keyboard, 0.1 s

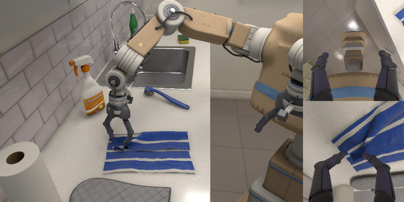R -159 625 694, -10 99 -13, 87 3 -50, 43, tips 0 -30 146, 0 30 146. L 318 480 493, 0 100 0, -69 0 72, 126, tips 0 75 146, 0 -74 147. Camera 669, -4 56 83, 100 6 0

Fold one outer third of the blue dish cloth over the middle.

R> d3 r11 s1 x1
